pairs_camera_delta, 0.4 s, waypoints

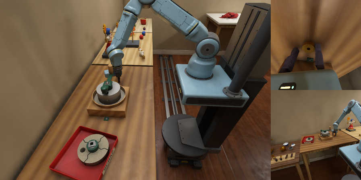R -113 -58 913, 1 77 64, 95 -21 24, 49. Base. Camera 557, -2 -77 -64

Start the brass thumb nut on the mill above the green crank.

position x=-3 y=+5 z=+3 rotation rx=+0.0 ry=+0.0 rz=+0.1 | base forward=+0 left=+1 turn_left=+0.0
